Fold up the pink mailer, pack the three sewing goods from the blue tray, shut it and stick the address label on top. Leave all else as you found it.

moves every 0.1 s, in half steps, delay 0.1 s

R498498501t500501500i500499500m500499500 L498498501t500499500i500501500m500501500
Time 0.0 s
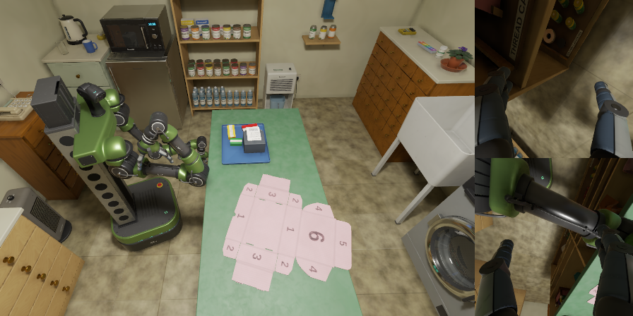C548 R400718438500600500593500537126t500425646i512574647m488574647e447742441 L442874572548588506419547464126t500575645i512426647m488426647e345822560

R501478483496488512500t500509500i500491500m500491500 L483498499t500491500i500509500m500509500
R505446452489472531500t500512500i500488500m500488500 L460498499t500488500i500512500m500512500
R514418428483456544500t500511500i500489500m500489500 L441496499496492498500t500489500i500511500m500511500
R524406414480450550500t500510499i500490499m500490499 L439488501490482495500t500489500i500511500m500511500
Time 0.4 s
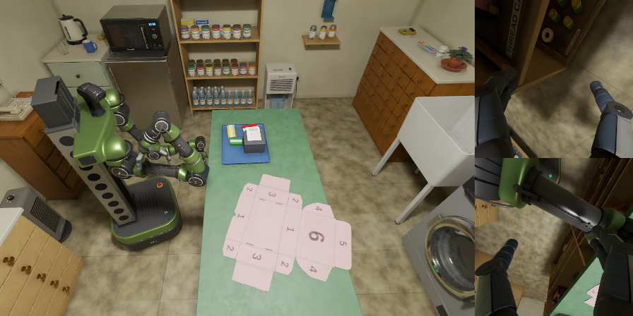C548 R401711431486599494586515548109t500436646i512562647m488562647e447741440 L437874571548588506419547463110t500564646i512437647m488437647e340824559

R535404412480448550500t500511500i500489500m500489500 L447476502479466492500t500489500i500511500m500511500
R545406413481448549500t500511500i500489500m500489500 L462466503470452490500t500489500i500511500m500511500
R556410416483448548500t500512500i500488500m500488500 L475458502465442489500t500489500i500511500m500511500
R565414419484450546500t500511500i500489500m500489500 L484456501463438486500t500489500i500511500m500511500
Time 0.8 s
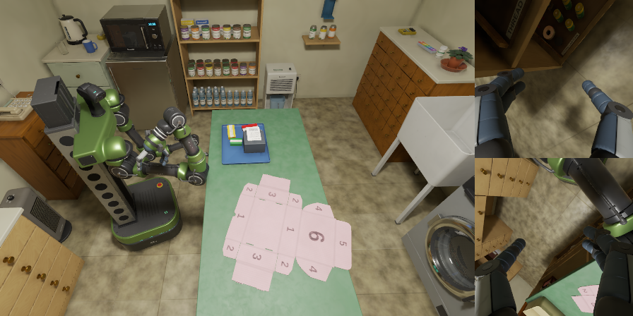C548 R408695416462590477560543568084t500449646i512550647m488550647e447738440 L430869572551586506434543438085t500552646i512450647m488450647e330827559

R573418421484450543500t500511500i500489500m500489500 L488456500461436487500t500489500i500511500m500511500
R583424425486450542500t500504500i500497500m500497500 L492456503460434485500t500499500i500501500m500501500
R590430429487452539500t500516498i500488499m500488499 L494454501460434485500t500490499i500508499m500508499
R597436432487452539500t500503500i500498500m500498500 L494454501460434485500t500496500i500504500m500504500
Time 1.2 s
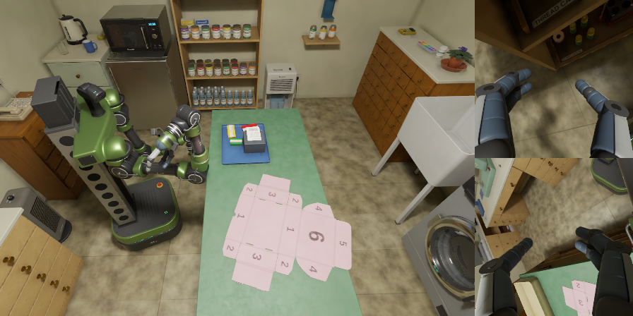C548 R421681402450576458526559576064t500459646i512540647m488540647e447735440 L429861572555583507467530410069t500543646i512457647m488457647e323828558

R603444438489452535500t500515498i500488499m500488499 L494454501460436485500t500490498i500508499m500508499
R609452441491452534500t500496500i500501500m500501500 L494456501463436486500t500478495i500518497m500518497
R614458445492452533500t500496500i500502500m500502500 L494454501462434484500t500501500i500500501m500500501
R618462447491452531500 L494454501462434484500i500496501m500496501
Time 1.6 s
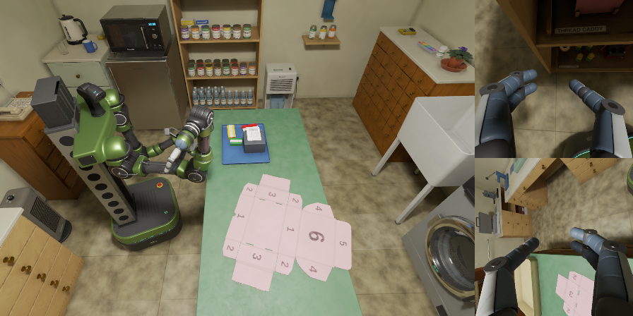C548 R440673391449562441491565576054t500464645i512535646m488535646e447733441 L428854572559580511506509401039t500527643i512471645m488471645e315828556

R595472459494460525500 L494464501468448487500
R556482477 L496478500481470493500
R521492492
hold
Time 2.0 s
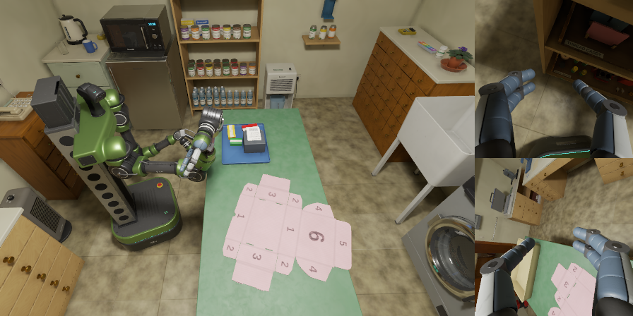C548 R453669386454556431472564571060t500461645i512538647m488538647e447731440 L427849572560579514529495404059t500539645i512463647m488463647e310828554

hold
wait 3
R495496503
R492496503
hold
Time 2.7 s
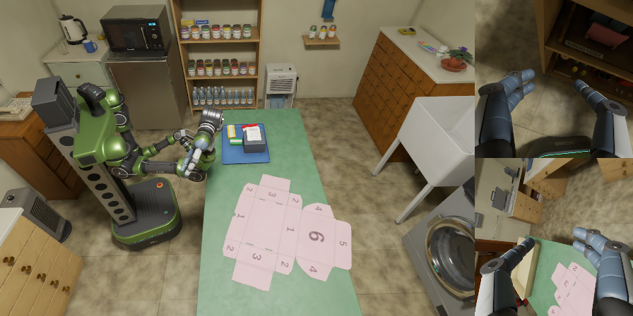C548 R452669386454556431471565571060t500461645i512538647m488538647e447731441 L427849572560579514529495404059t500539645i512462647m488462647e310828554

hold
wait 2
R498496501 L498498501
R498490501e501494502 L498492501e501494502
R497484502e501488502 L498484501e501486502
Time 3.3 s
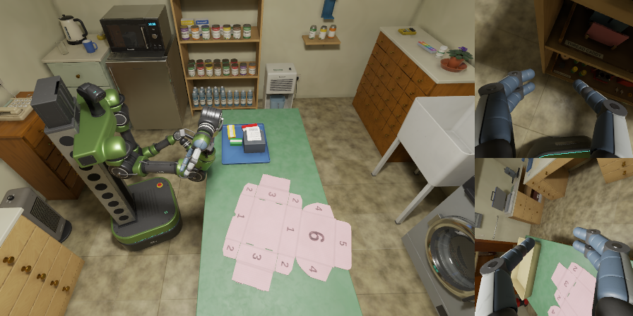C548 R452669386454556431471565571060t500461645i512538647m488538647e447731441 L427849572560579514529495404059t500539645i512462647m488462647e310828554

R497476502e501480502 L500476500e501478502
R497468502e501472502 L500470500e500470500
R497460502e501464502 L498462501e500460500
R497452502e501456502 L498454501e500452500
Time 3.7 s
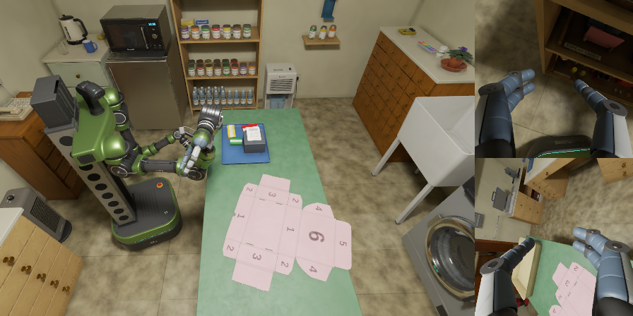C548 R452665386454555431471565571060t500461645i512538647m488538647e447726441 L428845572560579514529495404059t500539645i512462647m488462647e310824554

R496444500e501448502 L498446501e501448502
R496438500e501442502 L498438501e503448501
R496434500e500436500 L498434501e506448501
R497438502e499442503 L498438501e503448501
